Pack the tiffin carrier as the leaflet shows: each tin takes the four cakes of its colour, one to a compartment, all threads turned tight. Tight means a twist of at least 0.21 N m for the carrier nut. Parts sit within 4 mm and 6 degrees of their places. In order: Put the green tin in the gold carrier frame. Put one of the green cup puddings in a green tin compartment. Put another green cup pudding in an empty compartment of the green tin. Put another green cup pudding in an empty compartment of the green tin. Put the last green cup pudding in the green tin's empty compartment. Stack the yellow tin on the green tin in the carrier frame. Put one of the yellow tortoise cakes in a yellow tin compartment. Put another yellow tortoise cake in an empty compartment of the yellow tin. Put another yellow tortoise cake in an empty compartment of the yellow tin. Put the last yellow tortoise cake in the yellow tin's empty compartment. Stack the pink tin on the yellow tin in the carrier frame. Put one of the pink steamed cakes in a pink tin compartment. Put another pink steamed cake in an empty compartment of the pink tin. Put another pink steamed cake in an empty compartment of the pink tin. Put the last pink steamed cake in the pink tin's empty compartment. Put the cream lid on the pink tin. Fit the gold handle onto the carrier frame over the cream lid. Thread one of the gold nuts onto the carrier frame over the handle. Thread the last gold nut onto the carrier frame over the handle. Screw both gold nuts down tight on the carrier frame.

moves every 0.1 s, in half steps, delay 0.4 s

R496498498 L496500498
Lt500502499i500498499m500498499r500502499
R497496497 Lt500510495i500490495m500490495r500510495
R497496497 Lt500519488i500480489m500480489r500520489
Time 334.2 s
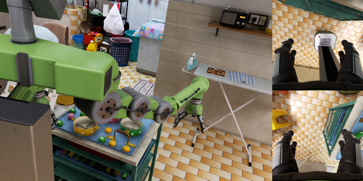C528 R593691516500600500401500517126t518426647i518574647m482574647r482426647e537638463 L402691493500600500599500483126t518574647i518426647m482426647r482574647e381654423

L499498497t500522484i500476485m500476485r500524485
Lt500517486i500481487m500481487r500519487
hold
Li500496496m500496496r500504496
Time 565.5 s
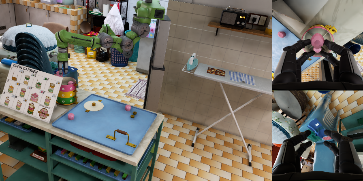C528 R411699829448585508540533414035t518474647i518525646m482525646r482474646e503695816 L391685635498600499462500592032t518523646i518475647m482484645r482516644e459631676

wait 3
L505510504
L505528504502500501500
L505552504
L504568502
L504570502
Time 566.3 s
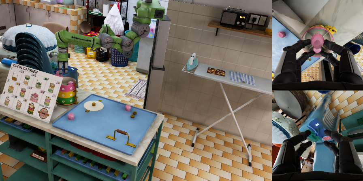C528 R411699829448585508540533414035t518474647i518525646m482525646r482474646e503695816 L391685635497600498461500592032t518523646i518475647m482484645r482516644e459632676

L503562503
L503546503
L503532503t500496499i500507498
L503514503t500499500i500502499
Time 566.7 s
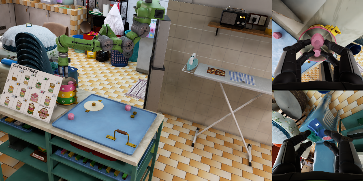C528 R411699829448585508540533414035t518474647i518525646m482525646r482474646e503695816 L392695635498600499461500592032t518523646i518475647m482484645r482516644e459638676

L504504502t500501500i500499500m500499500r500501500
Lt500501500i500499500m500498500r500502500
Lt500502500i500498500m500497500r500503500
Lt500502500i500498500m500497500r500503500
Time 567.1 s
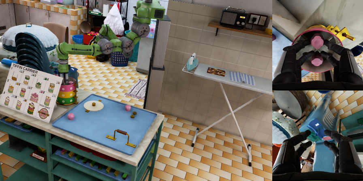C528 R411699829448585508540533414035t518474647i518525646m482525646r482474646e503695816 L392706636498600500461499592032t518523646i518475646m482484645r482516644e460643676

Lt500505500i500495500m500493501r500507501
Li500496500m500491501r500508501
Lt500502500i500498500m500492502r500508502
Li500501500m500494501
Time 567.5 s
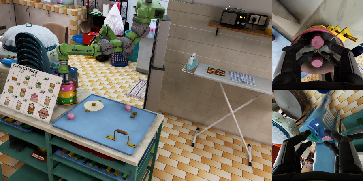C528 R411699829448585508540533414035t518474647i518525646m482525646r482474646e503695816 L392707636497600499461500592036t518525647i518473647m482483645r482518644e460644676

Lr500503501
hold
Lr500501500
hold
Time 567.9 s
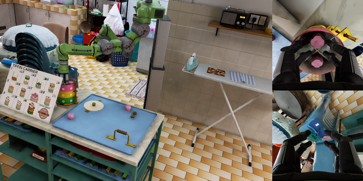C528 R411699829448585508540533414035t518474647i518525646m482525646r482474646e503695816 L392707636497600499461500592045t518530647i518469647m482474646r482526646e460644676

hold
L503490503t500501500i500499500m500498500r500502500
L503480503
L504460502
L508438501500494500500t500503500i500497500m500497500r500503500
L531418499501476498500i500497500r500503500
L558414493502454496500
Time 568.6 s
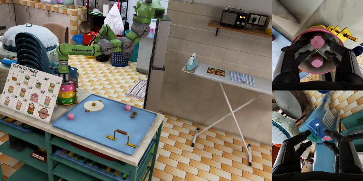C528 R411699829448585508540533414035t518474647i518525646m482525646r482474646e503695816 L392706636497600499461500592043t518530647i518470647m482471646r482529646e460643676

L588438489502428496500
L609468487504408495500
L618490484506400496500
L617498482506400496500e569522507
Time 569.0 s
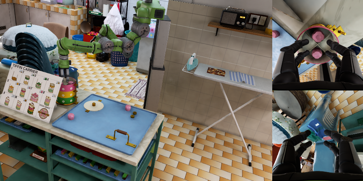C528 R411699829448585508540533414035t518474647i518525646m482525646r482474646e503695816 L394695635497600499455500589048t518532647i518468647m482468646r482532646e461640677

Re503496499 L617510484506400496500e572512510
L618518484506400496500e574510515
L620534485506400496500e572528516
L618544484507400499500
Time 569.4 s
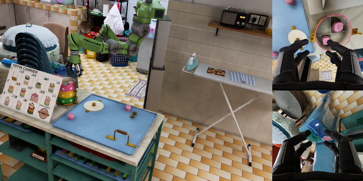C528 R411699829448585508540533414035t518474647i518525646m482525646r482474646e503695816 L415686632498600500412498547050t518533647i518467647m482467646r482533646e475644678

L618554484507400499500
L617554482504400500500e564550524
Re497500501 L618556484504398502500e561550529
L620554485504400502500
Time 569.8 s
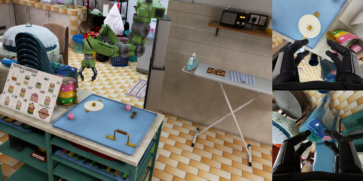C528 R411699829448585508540533414035t518474647i518525646m482525646r482474646e503694815 L439690629498600502403498476050t518533647i518467647m482467646r482533646e491649681

L620554485504400502500
L618556486502400501500
L616554486501402503500
L611552486499406502500
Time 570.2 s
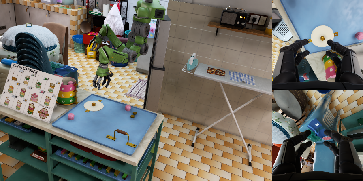C528 R411699829448585508540533414035t518474647i518525646m482525646r482474646e503695816 L464701625493600503445499417050t518533647i518467647m482467646r482533646e506661687

L597544488499420502500
L576536492499436502500
L555524494498454499500
L537516496498470499500
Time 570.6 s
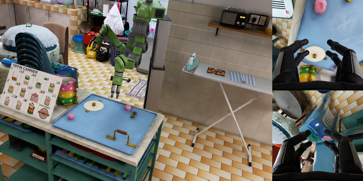C528 R411699829448585508540533414035t518474647i518525646m482525646r482474646e503695816 L488713622490599498515500401050t518533647i518467647m482467646r482533646e516672693

L521508498498482499500
L511504500500492500500
L506500501
hold
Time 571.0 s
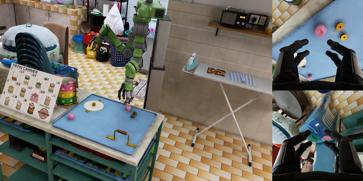C528 R411699829448585508540533414035t518474647i518525646m482525646r482474646e503695816 L505721619490599493560500420050t518533647i518467647m482467646r482533646e520679697

hold
hold
L502500501500498500500
hold
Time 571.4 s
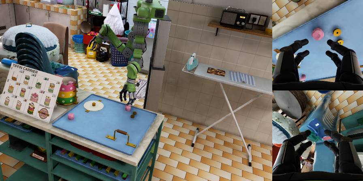C528 R411699829448585508540533414035t518474647i518525646m482525646r482474646e503695816 L508722619491599492567500425050t518533647i518467647m482467646r482533646e520680698

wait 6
L500510500
L500522500
L501536503
L501542503
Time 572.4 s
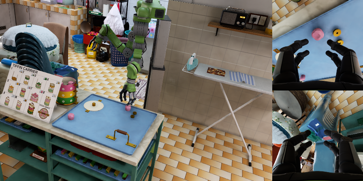C528 R411699829448585508540533414035t518474647i518525646m482525646r482474646e503695816 L508722619491599492567500426050t518533647i518467647m482467646r482533646e520680698

L501538503
L502526501t500497500i500503500m500502500r500497500
L502516501498502499500t500491500i500508500m500508500r500492500
L504508502t500488500i500512500m500512500r500488500
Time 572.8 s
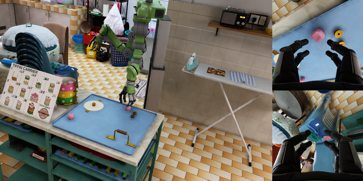C528 R411699829448585508540533414035t518474647i518525646m482525646r482474646e503695816 L508727619491599492567500426050t518533647i518467647m482467646r482533646e520682699

L502502501500500500500t500488500i500512500m500512500r500488500
Lt500501499i500499499m500511500r500489500
Lt500496498i500507498m500501499r500499499
Lt500494497i500511496m500502498r500498498
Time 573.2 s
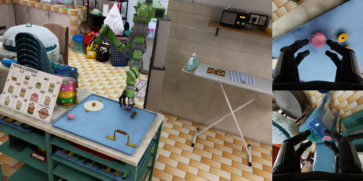C528 R411699829448585508540533414035t518474647i518525646m482525646r482474646e503695816 L508733619491599492567500426044t518529647i518470647m482470646r482530646e521684700

hold
Lt500492498i500510498m500503499r500497499
hold
Lm500501500
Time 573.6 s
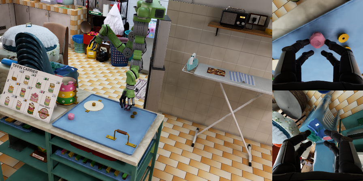C528 R411699829448585508540533414035t518474647i518525646m482525646r482474646e503695816 L508734619491599492567500426038t518526647i518472647m482482646r482518646e520684700

L502496501t500493499
L501484503
L494468504500504500500
L477448507500512500500
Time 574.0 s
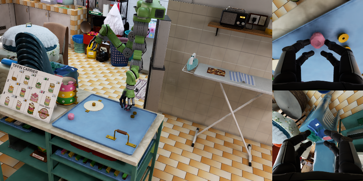C528 R411699829448585508540533414035t518474647i518525646m482525646r482474646e503695816 L508734619491599492567500426035t518524646i518473646m482483644r482517645e521684700

L452432514500524500500
L422434523500538500500
L400442528500548500500
L390450532502552501500
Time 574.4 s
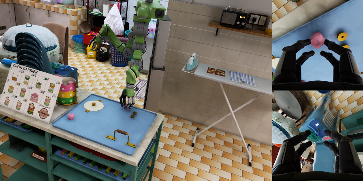C528 R411699829448585508540533414035t518474647i518525646m482525646r482474646e503695816 L507730619491599492566500425033t518523647i518474647m482484645r482516645e520683699

L386450531502554501500
L386450531502554501500
L386450531501554503500
L387450533501554503500
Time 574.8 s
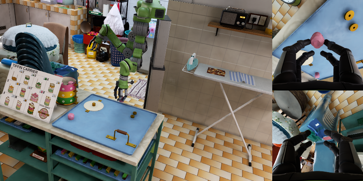C528 R411699829448585508540533414035t518474647i518525646m482525646r482474646e503695816 L492717623490599494545499411033t518523647i518474647m482484645r482516645e517678698

L387450533501554503500
Re500500500 L386450531499554502500e443446475
Re500500500 L386450531499556502500e438436477
L387450533501554503500
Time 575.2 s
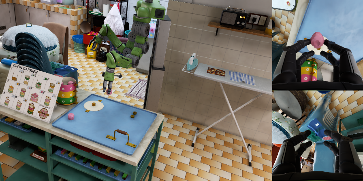C528 R411699829448585508540533414035t518474647i518525646m482525646r482474646e503695815 L467707630489599499508499400032t518523647i518475646m482484645r482516645e510672693

L385450532501554503500
L383454532499554502500
L383460532499556502500
L383470532499556502500
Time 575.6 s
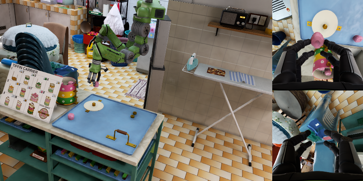C528 R411699829448585508540533414035t518474647i518525646m482525646r482474646e503695816 L442697636489599503468500405032t518523647i518475646m482484645r482516645e498660688

L385478532500554504500
L400484528500546504500
L422486523498538504500
L447490516498526504500
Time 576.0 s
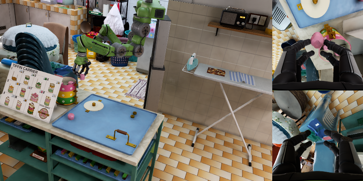C528 R411699829448585508540533414035t518474647i518525646m482525646r482474646e503695815 L417688643492599508433501426032t518523647i518475646m482484645r482516645e481648683

L465492511498518504500
L480494506
L492496503499504502500
hold
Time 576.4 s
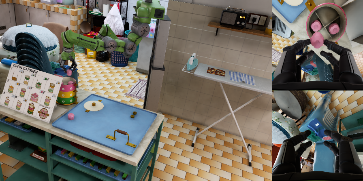C528 R411699829448585508540533414035t518474647i518525646m482525646r482474646e503695815 L396685649495599511412501453032t518523647i518475646m482484645r482516645e464638680

hold
L502498501499500502500
hold
hold
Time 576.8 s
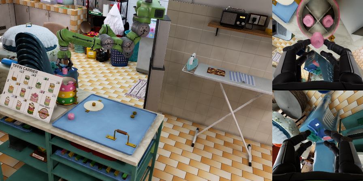C528 R411699829448585508540533414035t518474647i518525646m482525646r482474646e503695815 L390684650496599511408500461032t518523647i518475646m482484645r482516645e460635680

hold
hold
hold
hold
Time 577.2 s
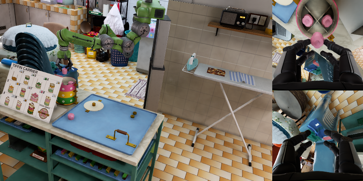C528 R411699829448585508540533414035t518474647i518525646m482525646r482474646e503695815 L390684650495599511408499462032t518523647i518475646m482484645r482516645e460635680

hold
L504510506
L503526508
L501552507501500498500
L502570505
L503572503
L503560499
L503544497
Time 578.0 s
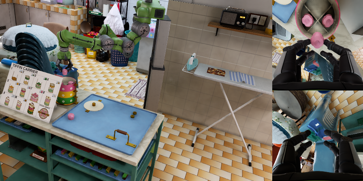C528 R411699829448585508540533414035t518474647i518525646m482525646r482474646e503695815 L390687651495599511408499461032t518523647i518475646m482484645r482516645e460637681

L504532500t500496499i500506499
L504518502t500499500i500502500
Lt500501500i500499500r500501500
Lt500501500i500499500m500498500r500502500
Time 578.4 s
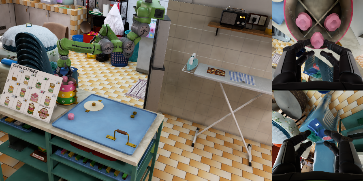C528 R411699829448585508540533414035t518474647i518525646m482525646r482474646e503695815 L390701651496599512408501462032t518523647i518475646m482484645r482516645e460644681

Lt500502500i500498500m500497500r500503500
Lt500502500i500498500m500496500r500503500
Lt500505500i500495500m500492501r500508501
Lm500492501r500509501
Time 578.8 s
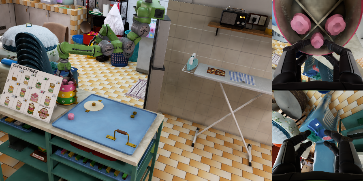C528 R411699829448585508540533414035t518474647i518525646m482525646r482474646e503695815 L390706651496599511408500462034t518524647i518474647m482484645r482516645e461647681

L504498502m500493502r500508502
Lm500495501r500505501
hold
Lr500502500
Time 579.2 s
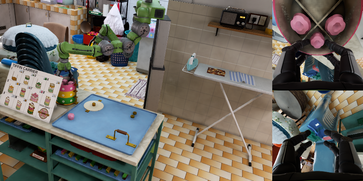C528 R411699829448585508540533414035t518474647i518525646m482525646r482474646e503695815 L390706651496599511408500462040t518527647i518471647m482479645r482520645e461647681

hold
Li500499499
hold
L504496502t500501499i500497499m500498500r500502500
L504490502i500496500
L504478502
L504456502t500501500
L504432500500496500500t500503500i500496500m500497500r500503500
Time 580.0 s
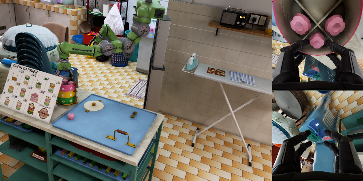C528 R411699829448585508540533414035t518474647i518525646m482525646r482474646e503695815 L390706651496599511408500462044t518530647i518469646m482471646r482529646e461647681

L514412482500476500500i500500501
L528406462500450500500
L542422440500424500500
L552446427501408498500
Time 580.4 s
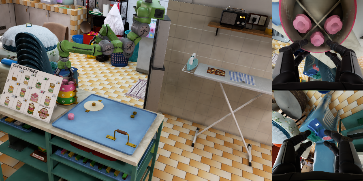C528 R411699829448585508540533414035t518474647i518525646m482525646r482474646e503695815 L390702651496599511408500462049t518531646i518466646m482469646r482531646e461645681

L555460419501400498500
L553462419500398500500
L553462420500398500500
L554464423501400498500
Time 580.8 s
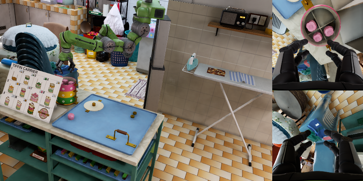C528 R411699829448585508540533414035t518474647i518525646m482525646r482474646e503695815 L395684643491599508426499433052t518533646i518466647m482467646r482533646e464640678

L549464428501406498500
L544468436500416500500
L533476455500440500500
L520486474498464499500
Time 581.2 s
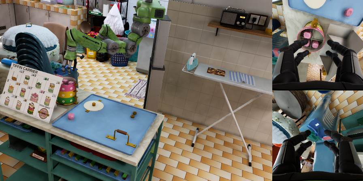C528 R411699829448585508540533414035t518474647i518525646m482525646r482474646e503695815 L406676625488599501491500400052t518533646i518466647m482467646r482534646e470641671

L511492490498482499500
hold
hold
hold
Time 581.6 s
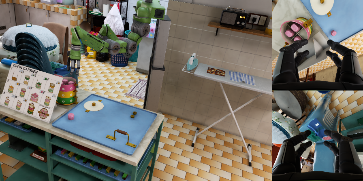C528 R411699829448585508540533414035t518474647i518525646m482525646r482474646e503695816 L415670611489599495549501413051t518533646i518466647m482467646r482534646e472639664

hold
B500507500
B501519500
B502533500
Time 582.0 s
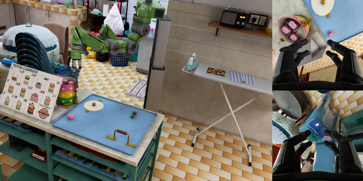C528 R411699829448585508540533414035t518474647i518525646m482525646r482474646e503695816 L416669610490599493556500417051t518533646i518466647m482467646r482534646e472638664

B502543500
B502549500
B503549500
B503545500
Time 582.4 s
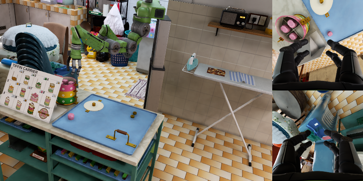C528 R411700825448585508540532414035t518474647i518525646m482525646r482474646e503695812 L416668607490599492556499417051t518533646i518466647m482467646r482534646e472638660

B502536500
B501524500
B500511500
hold
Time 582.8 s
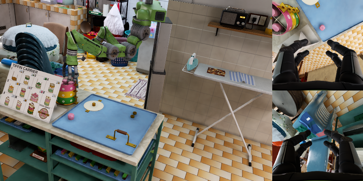C528 R410699802448585509540533415035t518474647i518525646m482525646r482474646e502695793 L415670583490599494556500417051t518533646i518466647m482467646r482534646e471638641

hold
hold
hold
hold
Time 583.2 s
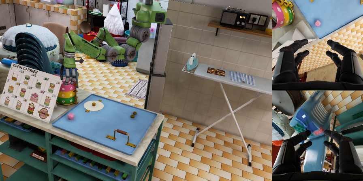C528 R410699794448585509540533414035t518474647i518525646m482525646r482474646e502695781 L414670575490599493556500417051t518533646i518466647m482467646r482534646e471638630

hold
hold
hold
hold
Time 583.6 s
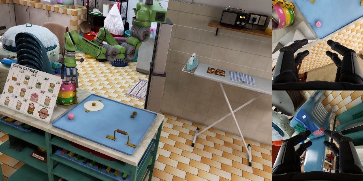C528 R410700795448585508540533414035t518474647i518525646m482525646r482474646e502695782 L415669576490599493556500417051t518533646i518466647m482467646r482534646e471638630

hold
hold
hold
hold
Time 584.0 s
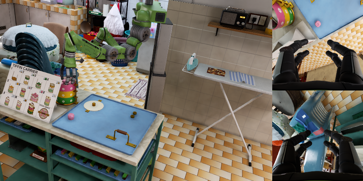C528 R410699794448585508540533414035t518474647i518525646m482525646r482474646e502695781 L415669575490599493556500417051t518533646i518466647m482467646r482534646e471638630

hold
L503510503
L503526503
L503550503
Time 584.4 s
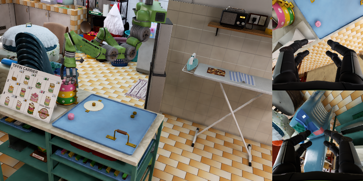C528 R410699794448585508540533414035t518474647i518525646m482525646r482474646e502695781 L415669575490599493556500417051t518533646i518466647m482467646r482534646e471638630

L502570501
L502586501
L504590502
L503594503
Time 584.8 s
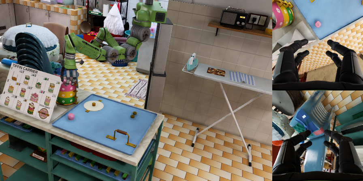C528 R410699795448585508540533414035t518474647i518525646m482525646r482474646e502695781 L415673576490599493556500417051t518533646i518466647m482467646r482534646e471641630

L504592502
L503592503
L504590502
L502592501
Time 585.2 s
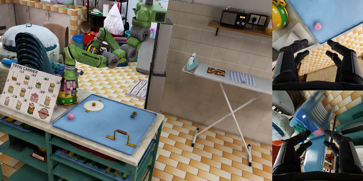C528 R410699794448585508540533414035t518474647i518525646m482525646r482474646e502695781 L415692575491599494556500417051t518533646i518466647m482467646r482534646e472652631

L502590501
L501582503
L501570503
L503552503
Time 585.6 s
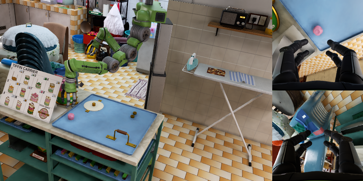C528 R410699795448585508540533414035t518474647i518525646m482525646r482474646e502695781 L415712575491599494556500417051t518533646i518466647m482467646r482534646e474660633

L504532502t500498500i500503499m500502500r500498500
L502516501t500492500i500509499m500508500r500492500
L502504501t500489500i500512499m500512500r500488500
Lt500489500i500511500m500512500r500488500
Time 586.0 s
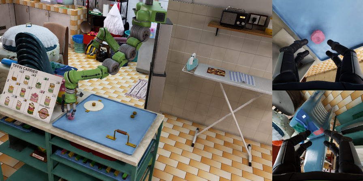C528 R410699794448585508540533414035t518474647i518525646m482525646r482474646e502695781 L415730575491599494556500417051t518533646i518466647m482467646r482534646e475664634

Lt500502500i500499500m500511500r500489500
Lt500498499i500504499m500501499r500499499
L501500503t500494498i500509497m500502498r500498498
hold
